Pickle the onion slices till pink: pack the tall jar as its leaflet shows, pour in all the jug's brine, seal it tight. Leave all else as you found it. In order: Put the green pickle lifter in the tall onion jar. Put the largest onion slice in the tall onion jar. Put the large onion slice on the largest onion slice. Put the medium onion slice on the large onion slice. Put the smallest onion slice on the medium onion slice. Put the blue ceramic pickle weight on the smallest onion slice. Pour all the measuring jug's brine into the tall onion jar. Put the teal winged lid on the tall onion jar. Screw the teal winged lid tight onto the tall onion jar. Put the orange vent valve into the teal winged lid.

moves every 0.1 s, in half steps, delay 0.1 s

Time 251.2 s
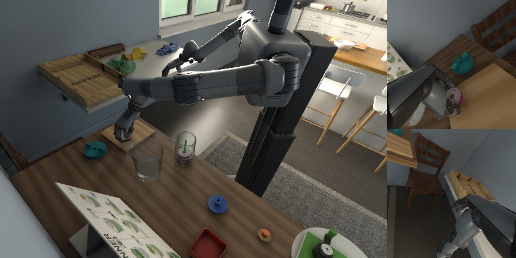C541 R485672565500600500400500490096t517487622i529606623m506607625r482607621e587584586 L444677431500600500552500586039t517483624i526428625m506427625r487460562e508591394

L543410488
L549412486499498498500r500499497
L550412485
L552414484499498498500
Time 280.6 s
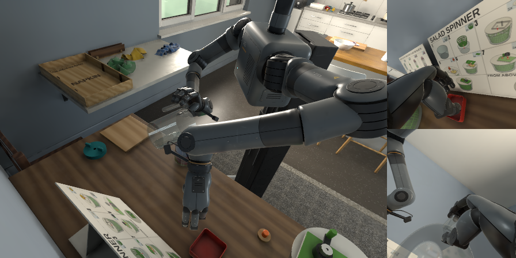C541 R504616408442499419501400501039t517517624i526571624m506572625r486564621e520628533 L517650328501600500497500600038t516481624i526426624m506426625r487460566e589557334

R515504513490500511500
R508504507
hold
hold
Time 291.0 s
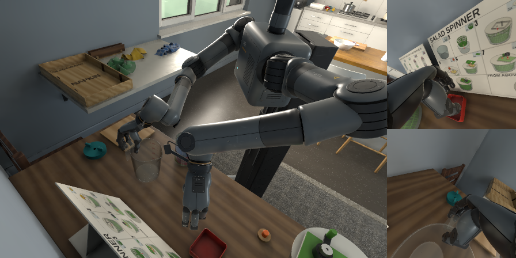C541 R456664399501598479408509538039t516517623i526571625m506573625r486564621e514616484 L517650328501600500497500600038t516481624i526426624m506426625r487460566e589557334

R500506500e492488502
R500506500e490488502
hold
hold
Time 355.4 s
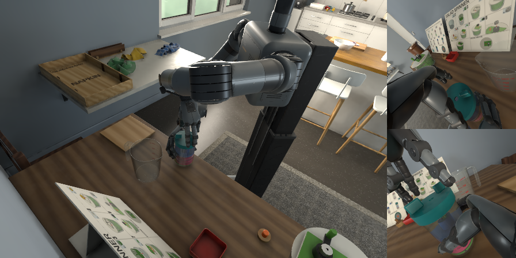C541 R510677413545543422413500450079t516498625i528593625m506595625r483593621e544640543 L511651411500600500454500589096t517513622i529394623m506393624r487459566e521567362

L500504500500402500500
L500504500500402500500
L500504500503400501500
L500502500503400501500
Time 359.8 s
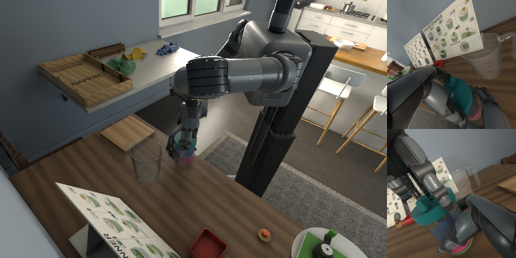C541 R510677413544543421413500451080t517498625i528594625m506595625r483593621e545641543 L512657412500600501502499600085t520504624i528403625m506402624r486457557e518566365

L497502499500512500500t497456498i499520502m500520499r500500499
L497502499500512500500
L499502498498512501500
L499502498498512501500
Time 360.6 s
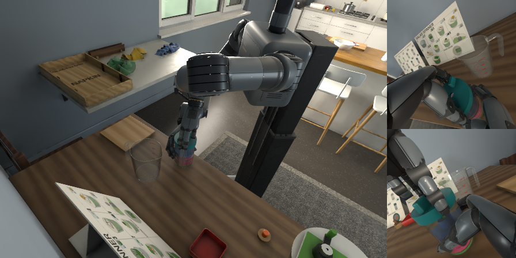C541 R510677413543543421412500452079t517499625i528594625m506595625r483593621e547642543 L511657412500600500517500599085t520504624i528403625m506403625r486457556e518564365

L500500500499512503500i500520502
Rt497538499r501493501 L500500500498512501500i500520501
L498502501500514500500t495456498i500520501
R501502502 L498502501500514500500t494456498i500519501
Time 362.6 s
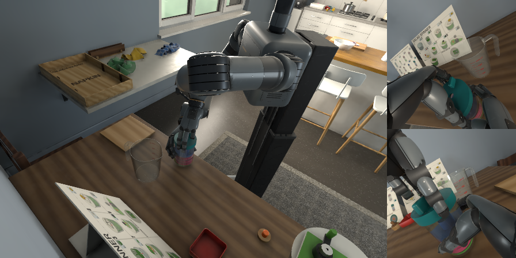C541 R510677413541543420411500454079t515498625i528594625m506595625r483593621e550643542 L511657412500600500522500597090t518508623i528401625m506401625r486457556e519563365

Lt499504499i501494499m500493500r500501503
Lt499505498r500502506
Li500496499r500502508
hold
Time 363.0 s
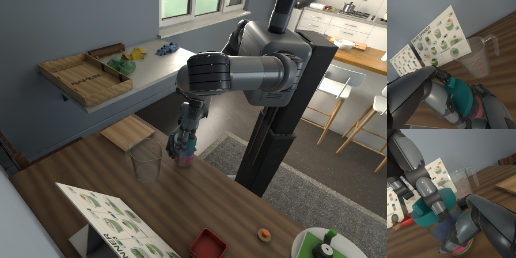C541 R510677413542543420412500453079t515498624i528593625m506595625r483593621e549643542 L511657412500600500523500597096t517512622i529396624m506394625r487459559e519563365

Lr500500504
hold
Lr500500502
hold
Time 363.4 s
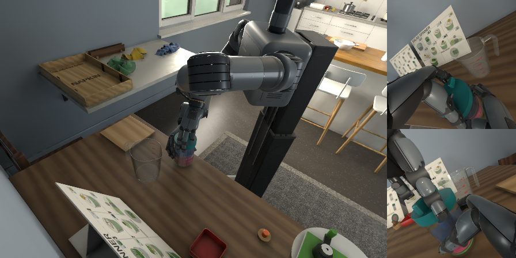C541 R510677413542543420412501453079t515498624i528593625m506595625r483593621e548643542 L511657412500600500523500597096t517513621i529394623m506393625r487460566e519563365

Rt500538500r501493500
hold
hold
hold
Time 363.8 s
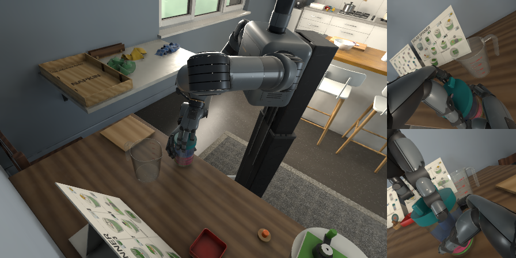C541 R510677413542543420412501453080t515498624i528593625m506595625r483593621e548642542 L511657412500600500523500597096t517513621i529394623m506393625r487460567e519563365

L501490502500502500500
L501464502500504500500
L502448499
L502446499
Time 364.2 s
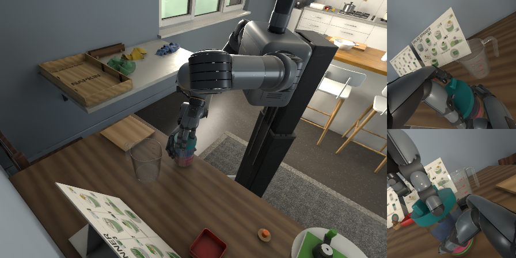C541 R510677413543543420412500453080t515498624i528593625m506595625r483593621e548642542 L511654412500600501524500597096t517513621i529394623m506393625r487460567e520561364

Rt501539500r501493500 L500460500
L499482503
hold
hold
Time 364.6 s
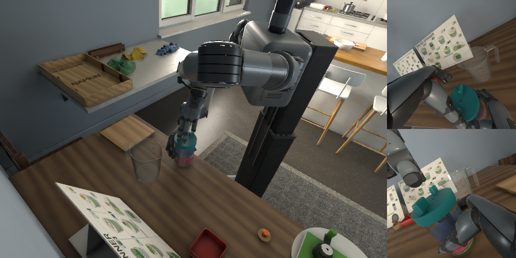C541 R510677413543543420412500453080t515498624i528593625m506595625r483593621e548642542 L511645412500600501525499597096t517513621i529394623m506393625r487460567e523556362

L500504500
hold
L501502497t500494502i500502501m500502500
L507498481500490500500t500488502i499507501m500507500
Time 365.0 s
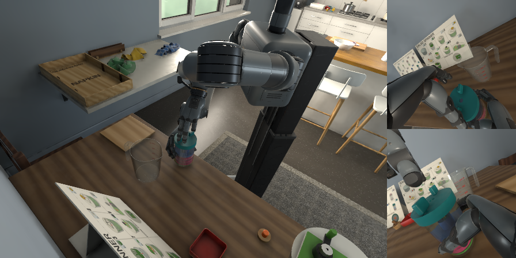C541 R510677413543543420412500453080t515498624i528593625m506595625r483593621e548642542 L511645412500600501525500597096t517513621i529394623m506393625r487460567e523556362

Rt502539500r501493500 L513494463500480500500t500485502i499511501m500512500
L520490444500470500500i499512500m500512500
L523488432500466500500i499512500m500512500
L524488429500464500500t500496500i499512500m500512500
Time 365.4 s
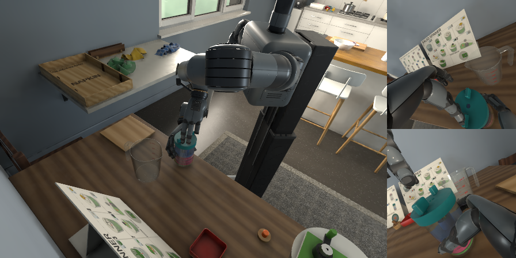C541 R510677413543543420412500453080t516498625i528593625m506595625r483593621e548642542 L514643404500600501511499599077t517499624i528406625m506405625r487460567e529555355

L525488431500462500500t500501498i499512500m500512500
L525488431499462498500t500499498i499512500m500512500
L525488431499464498500t500493499i499511500m500512500
L527490432499464498500t500489500i500505500m500505500
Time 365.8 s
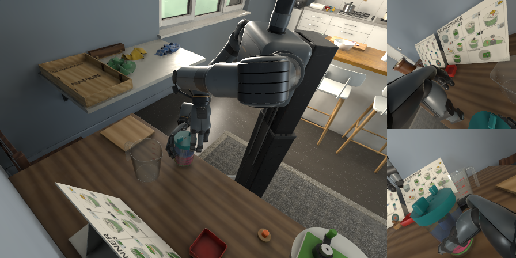C541 R510677413543543420412500453080t516498625i528593625m506595625r483593621e548642542 L519640389500600501484499599058t517496624i526422625m506420625r487460567e545554343

L531492434500462500500t500488500i500504500m500505500
L539496437498462501500t500488500
L548500442497464499500t500494499i500505499m500505498r500500499
L551502445499464498500t499500500i500501500m500501500r500499500
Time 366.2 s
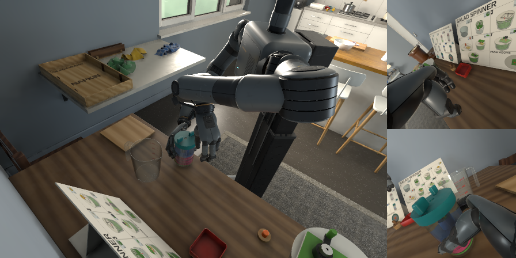C541 R510677413543543420412500453080t516498625i528593625m506594625r483592621e548642542 L526638374499600501457499590037t517482624i526429625m506428625r487460567e563554336

L551502445500464500500t499500500r500500501
L551502445500462500500t501486498i500505499m500505499r500500499
L552504446499462498500t500498500i500499500m500499500r500501500
L552504446499464498500t500501500
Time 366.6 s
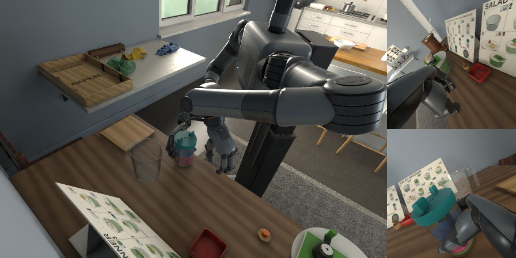C541 R510677413543543420412500453080t516498625i528593625m506595625r483593621e548642542 L538637362499600501434499575029t517477623i525431624m506431624r487460567e584556334

L551502445499464498500e594516517
L550506447499464498500
L550512452500464500500e574502525
L552526460498462501500e550486525
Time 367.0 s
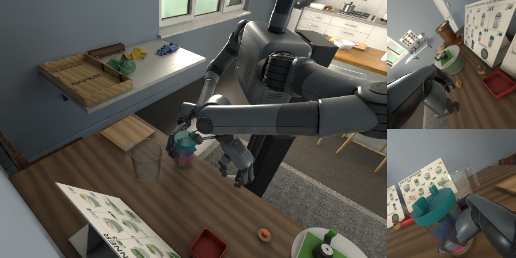C541 R510677413543543420412500453080t516498625i528593625m506595625r483593621e548642542 L549638350500600501416499554032t516478623i526429625m506429625r487460567e602559337

L550540470497462499500e531482518
L551548476499464498500e527490516
L550552479500464500500e529498515
Rt503539500i497471498m500486499r501493500 L550554480500464500500
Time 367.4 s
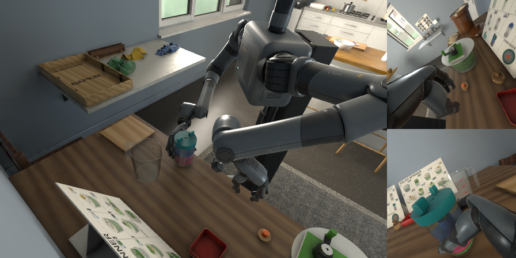C541 R510677413543543420412500453080t516498625i528593625m506594625r483592621e548642542 L561645343500600500404500529032t516478623i526429625m506429625r487460567e609556341

L552554480500464500500
L550554479500462500500e509486509
L550554479500462500500e501480506
L550554480500464500500e495482504
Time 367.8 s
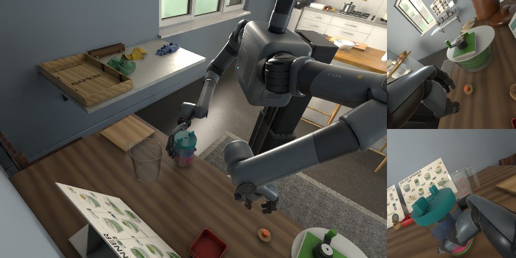C541 R510677413543543420412500453080t516498625i528593625m506594625r483592621e548642542 L572656338500600500400500501032t516478623i526429625m506429625r487460567e611555342

L549554481500466500500e495486503
L545554483500468500500e488490499
L539556484501472502500e480492494
L528554489501480502500e471500490
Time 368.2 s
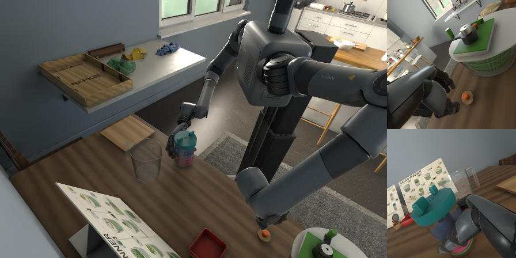C541 R510677413543543420412500453080t516498625i528593625m506594625r483592621e548642542 L583668334500600500403500475032t516478623i526429625m506429625r487460567e606553340

L514550493500490500500
L505532497500496500500
L503514501
hold
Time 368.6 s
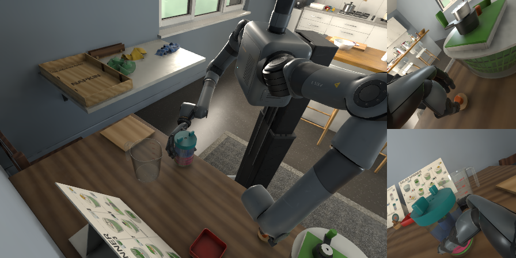C541 R510677413543543420412500453080t516498625i528593625m506594625r483592621e548642543 L587677332500600500406500465032t516478623i526429625m506429625r487460567e598555337

hold
L496516497
L494530496
L496534497
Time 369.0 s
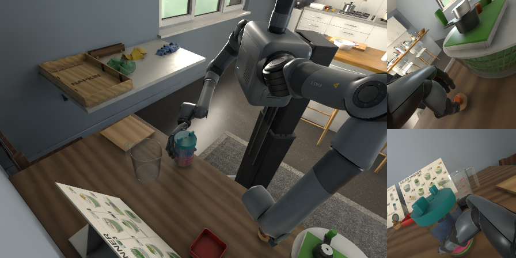C541 R510677413543543420412500453080t516498625i528593625m506594625r483592621e548642542 L587679332500600500406500465032t516478623i526429625m506429625r487460567e597556336

L499530498
L500518500
hold
hold
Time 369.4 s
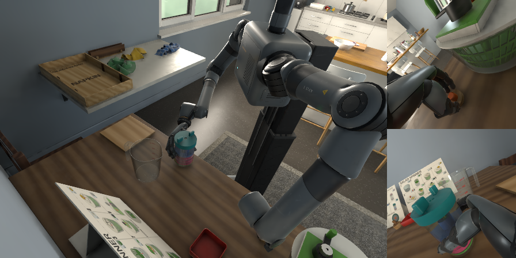C541 R510677413543543420412500453080t516498625i528593625m506594625r483592621e548642543 L586684332500600500406500465032t516478623i526429625m506429625r487460567e592559334

Lt500498500i500503500m500503500
Lt500496500i500505500m500505500
Lm500505500
Lt500496500i500505500m500505500
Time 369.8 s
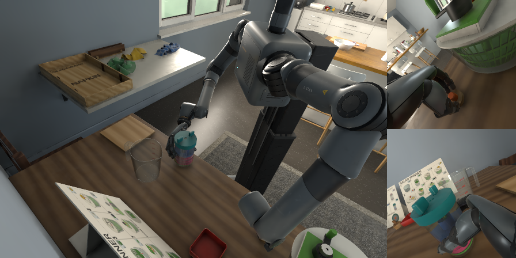C541 R510677413543543420412500453080t516498625i528593625m506594625r483592621e548642542 L586684332500600500406500465028t517476623i525432625m506432625r487460567e592559334

Li500505500m500505500
Lt500497500i500505500m500505500
Lt500497500i500505500m500505500
Lt500497500i500505500m500505500
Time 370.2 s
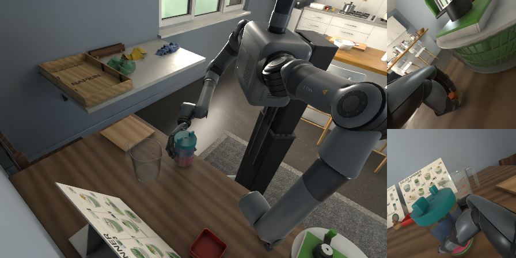C541 R510677413543543420412500453080t516498625i528593625m506594625r483592621e548642542 L586684332500600500406500465018t517472623i525438625m506438625r487460567e592559334

Lt500499500i500505500m500501500
Lt500501500
L500504500t501493498i500503498m500504498r500499499
Lt502485496i500505497m500508497r500500497
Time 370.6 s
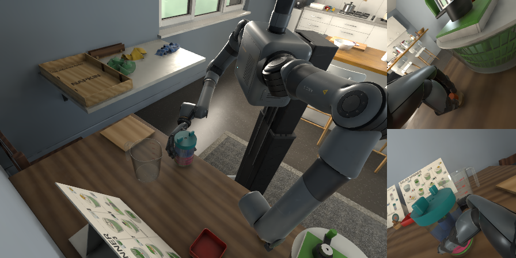C541 R510677413543543420412500453080t516498625i528593625m506594625r483592621e548642542 L586684332500600500406500465015t516472624i524442625m506440625r487460567e592559334

L500498500i500505498m500507497
L497474504500502500500r500500497
L490446511500504500500i499506498r500500497
L476430529500512500500t501486496i499507498m500507497r500500497e554456530
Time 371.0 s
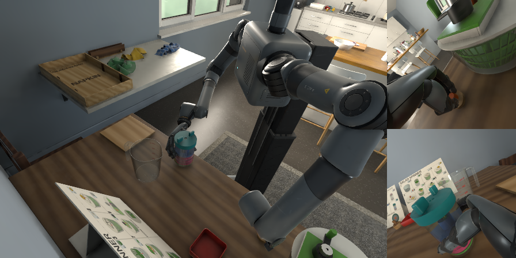C541 R510677413543543420412500453080t516498625i528593625m506594625r483592621e548642543 L586681332500600500406500466011t517470623i524442624m506441625r487460564e594557335

L459428544500520500500t501484495i499508497m500508496r500500497e547462529
Rt501538500r501493500 L450432553499526498500t501482495i499509497m500509496r500500497
L445436557499528498500
L444438560500530500500t502482494r500499498
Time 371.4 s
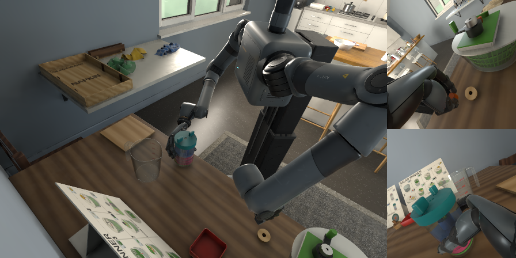C541 R510677413543543420412500453080t516498625i528593625m506594625r483592621e548642542 L578666340500600500402500479011t517470623i524443624m506441624r487460560e602551339

L444438560500530500500
L443436562500528500500
L443438562501528497500r500499499
L440444564501530497500
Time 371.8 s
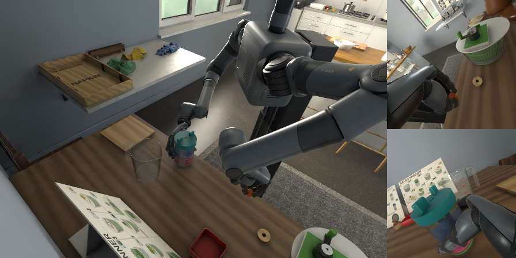C541 R510677413543543420412500453080t516498624i528593625m506594625r483592621e548642542 L566652353499600500400499500011t517469623i524442625m506441625r487459558e603550340

L437454568500530500500
L432470572500530500500
L430486576500530500500
L426498577500530500500
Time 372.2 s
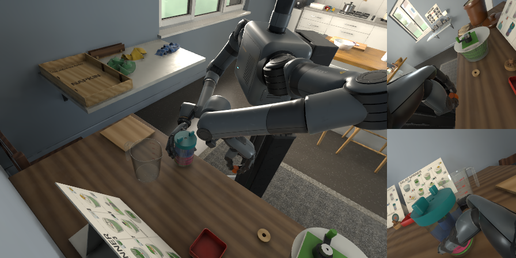C541 R510677413543543420412500453080t516498625i528593625m506594625r483592621e548642542 L552641367500600500402500522011t517469623i524442625m506441625r487458557e590554335

L427502579502528499500
L427502579503528501500e375530513
L428502576501528502500e377522530
L428500576501528502500
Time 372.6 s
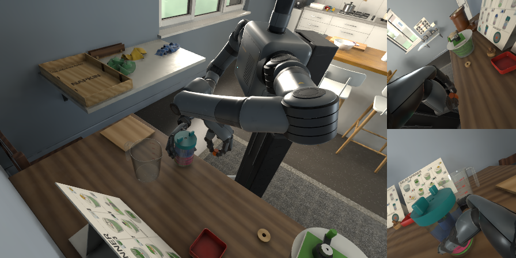C541 R510677413543543420412500453080t516498624i528593625m506594625r483592621e548642542 L536641383501600501410500543011t517469623i524442625m506441625r487458557e562564334

L431502577500528500500
L433502574501528502500
L438504569501526502500e416488565
L446512559501522502500e432468561
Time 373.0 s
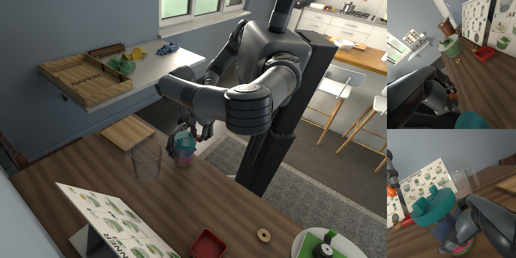C541 R510677413543543420412500453080t516498624i528593625m506594625r483592621e548642542 L521641400501600500421501561011t517469623i524442625m506441625r487458557e537570344

L457520545501518502500e450476553
L474528528501512502500e470494534
L485532516
L496522506
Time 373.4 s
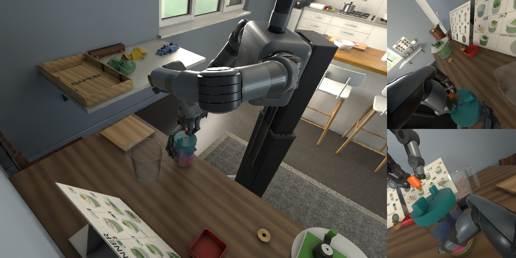C541 R510677413543543420412500453080t516498624i528593625m506594625r483592621e548642542 L511644410500600500429500571011t517469623i524442625m506441625r487458557e525568356

L498508501500500500500
L500502500
hold
L501504502
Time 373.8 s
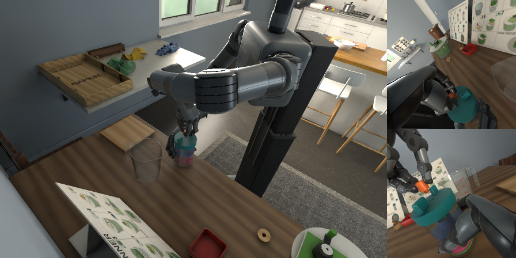C541 R510677413543543420412500453080t516498624i528593625m506594625r483592621e548642542 L511647410500600500430500571011t517469623i524442625m506441625r487458557e523569358

L502510504
L503518507
L503522505
L501520502
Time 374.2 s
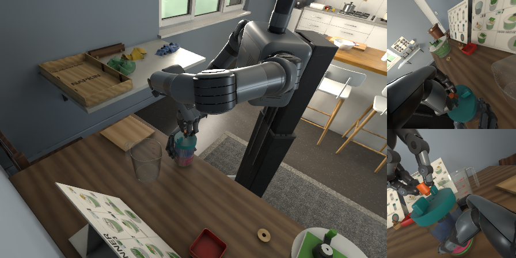C541 R510677413543543420412500453080t516498624i528593625m506594625r483592621e548642542 L511648411500600500430500571011t517469623i524442625m506441625r487458557e523570358

L500514500
hold
hold
hold
